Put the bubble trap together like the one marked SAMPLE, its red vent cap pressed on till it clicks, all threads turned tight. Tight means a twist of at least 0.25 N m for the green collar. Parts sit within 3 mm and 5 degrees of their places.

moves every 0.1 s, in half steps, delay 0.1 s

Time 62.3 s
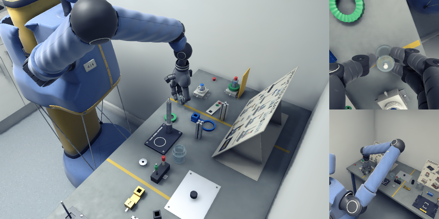C544 R516713490500600500459500591021t500477677i515520678m485521678e452577415

R499466502500498500500
R500446504500496500500
R504432506500494500500
R516414514500488500500e472458523
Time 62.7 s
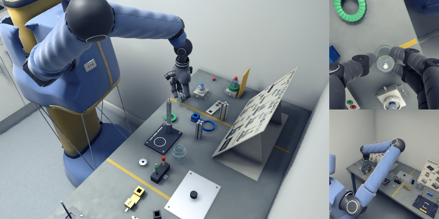C544 R516707490500600500458500591021t500477677i515520678m485521678e449574415

R529404524500480500500e478452540
R552414541500478500500e502460560
R572438556499476502500e530476575
R587470565499476502500t500505498i500496499m500497499e555494583
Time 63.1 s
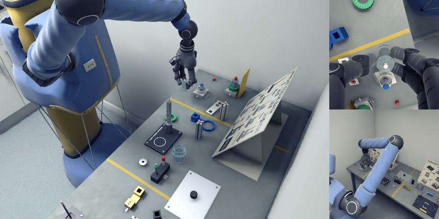C544 R522689494500600500447500585021t500477677i515520678m485521678e445565423

R589496566500478500500i500495499e562508582
R575516557501484498500t500506498m500496499
R557526545499488497500
R534528526
